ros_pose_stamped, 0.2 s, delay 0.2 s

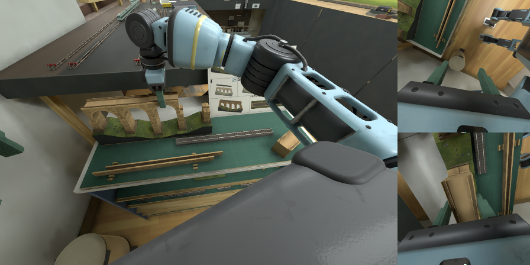R 612 -91 182, 1 0 -100, -95 31 -1, 56. L 357 167 318, 0 1 -100, -100 0 0, 70. Base. Head -26 50. Camera 187 -33 476, 58 -28 -77, -43 -90 0
right_pose: {position: {x: 0.6117, y: -0.0907, z: 0.1819}, orientation: {x: -0.589, y: 0.808, z: -0.004, w: 0.006}}
right_gripper: {position: 0.0559}
left_pose: {position: {x: 0.3574, y: 0.1666, z: 0.3185}, orientation: {x: -0.706, y: 0.708, z: 0.004, w: 0.003}}
left_gripper: {position: 0.0696}
base: {forward: 0.0000, left: 0.0000, turn_left: 0.000}
head: {pan: -0.447, tilt: 0.873}

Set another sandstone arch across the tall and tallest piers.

right_pose: {position: {x: 0.6119, y: -0.0909, z: 0.1791}, orientation: {x: -0.589, y: 0.808, z: -0.004, w: 0.006}}
right_gripper: {position: 0.0479}
left_pose: {position: {x: 0.3573, y: 0.1667, z: 0.3185}, orientation: {x: -0.706, y: 0.708, z: 0.004, w: 0.003}}
base: {forward: 0.0002, left: -0.0001, turn_left: 0.000}
head: {pan: -0.445, tilt: 0.873}
